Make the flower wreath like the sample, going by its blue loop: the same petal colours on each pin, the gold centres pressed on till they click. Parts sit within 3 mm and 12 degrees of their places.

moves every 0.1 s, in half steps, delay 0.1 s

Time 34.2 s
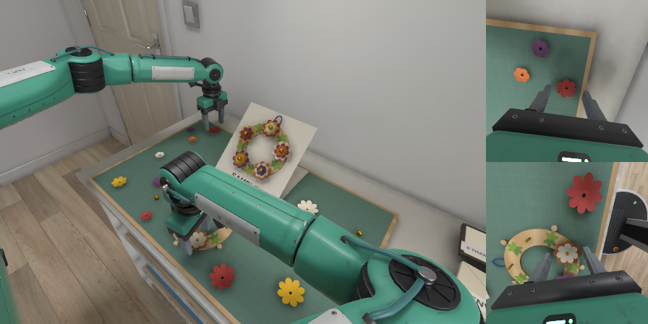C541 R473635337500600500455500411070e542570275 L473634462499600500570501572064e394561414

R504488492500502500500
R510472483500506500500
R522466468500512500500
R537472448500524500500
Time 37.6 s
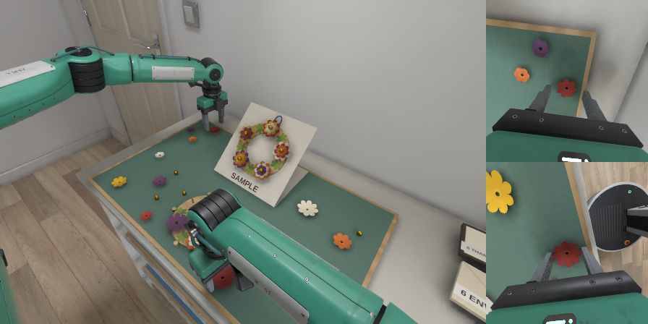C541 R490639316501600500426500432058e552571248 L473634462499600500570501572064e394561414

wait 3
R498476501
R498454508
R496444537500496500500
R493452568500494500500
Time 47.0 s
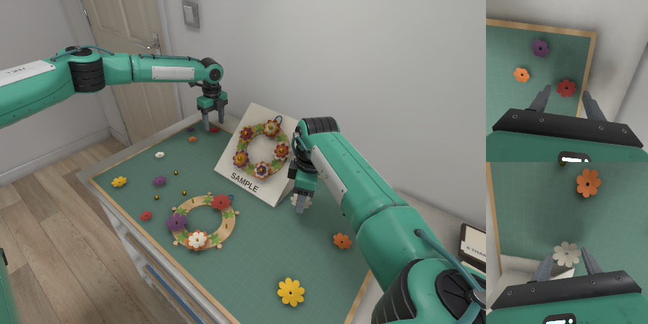C541 R537628362500600501471500404057e546564269 L473634462499600500570501572064e394561414

R403498467498476501500e502494496
R401500468498474501500e499494503
R399498470500474500500e497500507
R401500468500476500500
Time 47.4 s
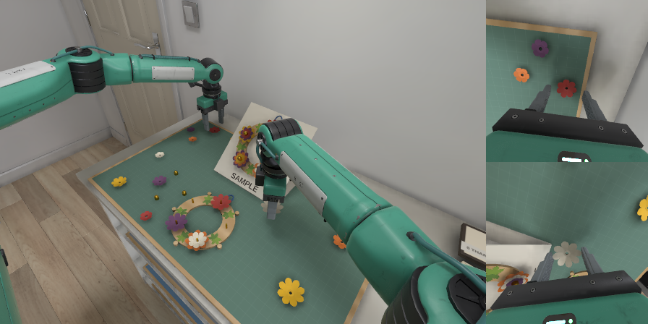C541 R514627355500600500492500400057e547563267 L473634462499600500570501572064e394561414

R406500470498478501500
R412500471498480501500
R425502476499484503500
R440506480501488502500
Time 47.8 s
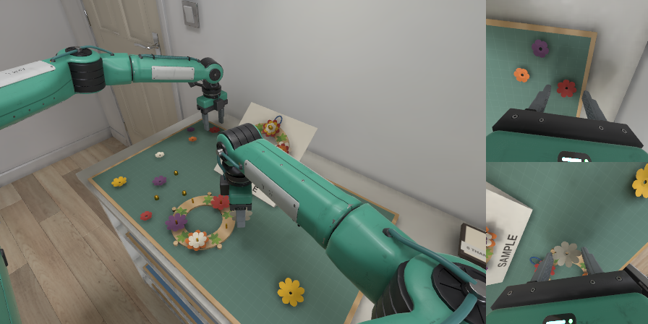C541 R496628349500600500506500400057e545564271 L473634462499600500570501572064e394561414

R462510487500492500500
R480514492
R492510496
hold
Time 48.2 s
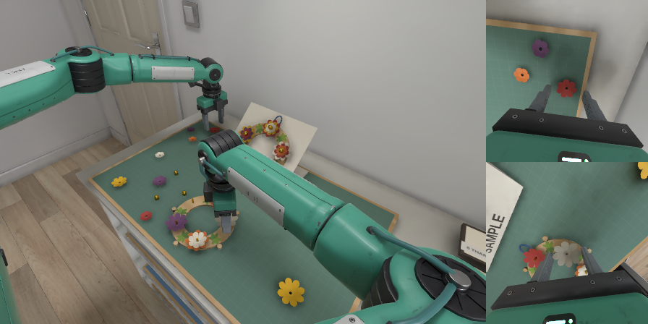C541 R490630348500600500510500400057e544565272 L473634462499600500570501572064e394561414

hold
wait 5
R501502497
R501508497501500502500
R499518498
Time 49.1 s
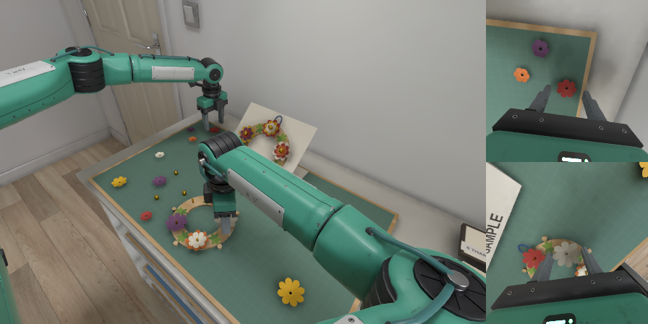C541 R490631348500600500510500400057e544565272 L473634462499600500570501572064e394561414

R499524498
R499524498500500500500
R501520497
R501512497
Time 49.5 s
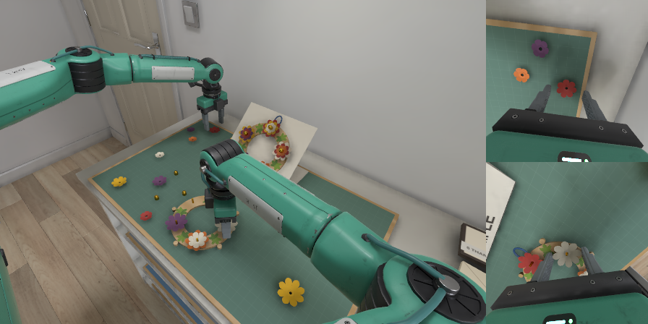C541 R490636348499600500510500400057e544568272 L473634462499600500570501572064e394561414

hold
hold
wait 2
R499498498500500500507
hold
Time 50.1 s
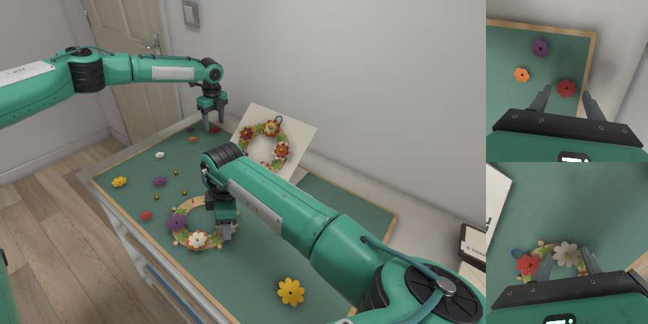C541 R490637348499600500509500400064e544569272 L473634462499600500570501572064e394561414

hold
hold
R505488497
R511468495
R533460492
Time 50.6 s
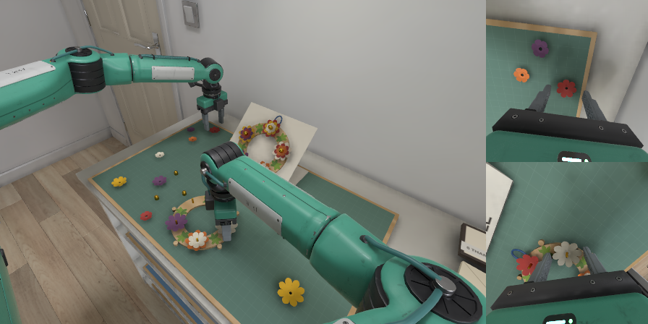C541 R491636348499600500510500400064e544569272 L473634462499600500570501572064e394561414

R564464490500502500500
R589476488
R599488485500502500500
R604496485
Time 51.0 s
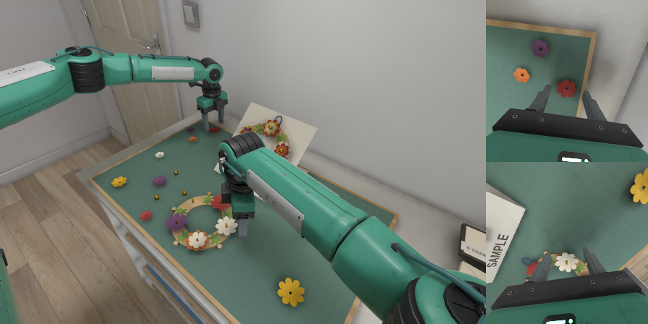C541 R505629346499600500509500400064e549564262 L473634462499600500570501572064e394561414

R604498485500502500500
R604498485
R602500486502502499500
R602500486501502497500
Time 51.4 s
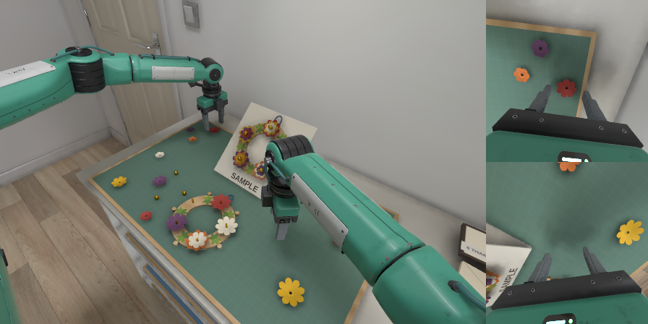C541 R525629344498600500507500400064e551564254 L473634462499600500570501572064e394561414

R602498486499502498500
R600498487500502500500
R597498487502502499500
R585502486e502496492
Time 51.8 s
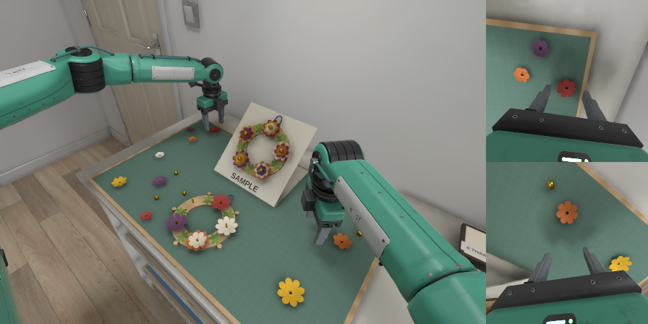C541 R547629341498600500506500400064e553563248 L473634462499600500570501572064e394561414

R568508490499502498500
R546516493
R524522496
R508516497
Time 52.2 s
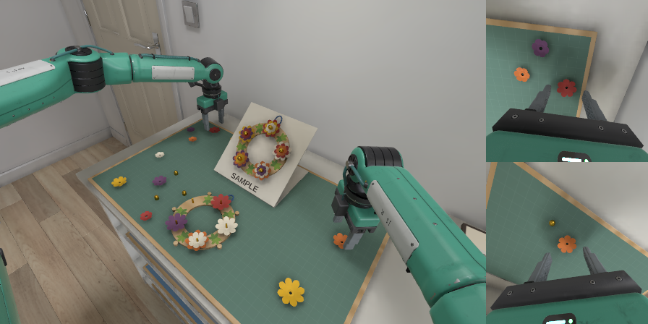C541 R562631339499600499505500400064e553563247 L473634462499600500570501572064e394561414

R499506498502500499500
R499500498
hold
hold
